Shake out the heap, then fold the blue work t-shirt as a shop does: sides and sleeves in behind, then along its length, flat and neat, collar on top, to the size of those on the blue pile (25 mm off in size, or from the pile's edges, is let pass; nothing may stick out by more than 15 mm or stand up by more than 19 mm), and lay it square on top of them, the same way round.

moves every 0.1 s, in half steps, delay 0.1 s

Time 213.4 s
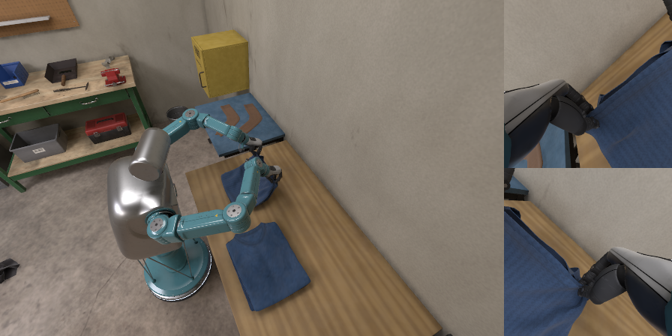C548 R527742447510599505591488539000t513534624i521546624m504551626e484696363 L505742497511599504409512461002t515467625i521450625m504451626e415699523

R492484496
hold
hold
hold
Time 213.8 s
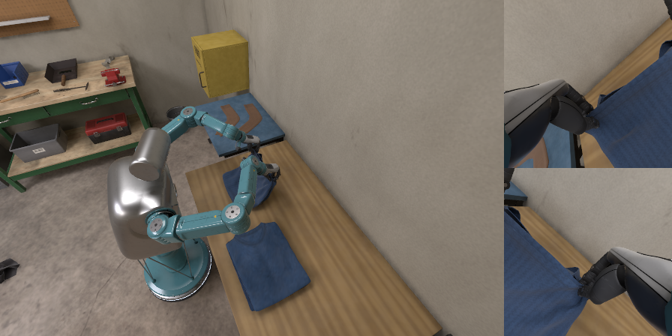C548 R525739446513599506591486539000t513534624i521547624m504551626e484693361 L503739497513599505409514461002t515467625i521450625m504450627e413696525

hold
L500500500
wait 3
R482476493502500496500 L482476493502500496500
R463450485503500490500 L463450485504500492500
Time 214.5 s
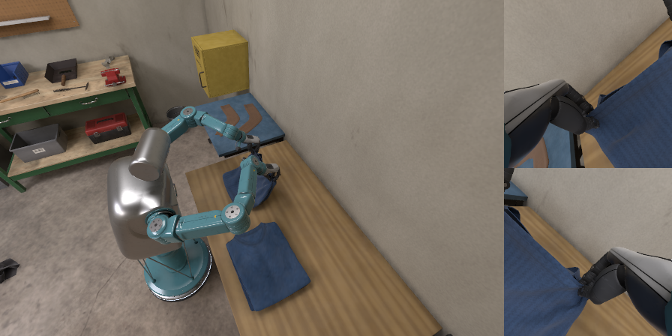C548 R525738446513599506591486539000t513534624i521547624m504551626e483692360 L503738496513599505409514461002t515467625i521450625m504450627e412696525

R455436481504500489500 L455434481506500488500
R458438482504500489500 L458436482504500489500
R462440484504500489500 L462440484505500491500
R463438485504500489500e484462479 L463438485505500491500
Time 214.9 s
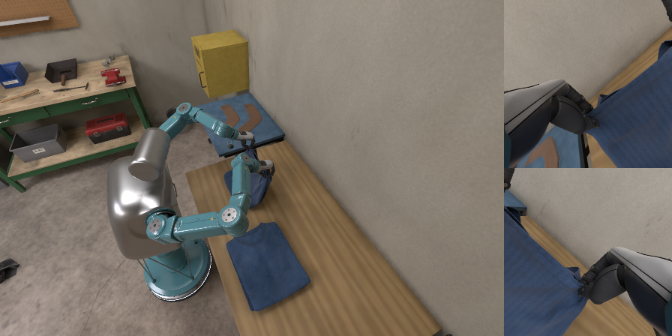C548 R516725442521597509589477538000t513534624i521547624m504551626e481686354 L495725493521597509411523462002t515467625i521450625m504450627e406690528

R463434485504500489500 L463436485505500491500
R465434484503500490500 L466434486504500489500e479464499
R467436487504500492500 L468434484504500489500
R470434488504500492500 L469434486505500491500
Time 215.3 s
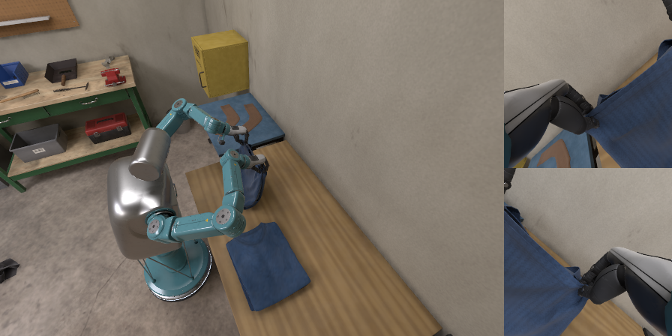C548 R510713440528595512588470538000t513534624i521547624m504551626e479681351 L488713490528595512412530462002t515467625i521450625m504450627e403685528

R470432488504500489500 L470432488504500492500i497526486
R470432488504500489500e480466487 L471432489503500490500
R473432488504500489500 L473430488504500489500
R476434488504500489500 L474436490505500491500
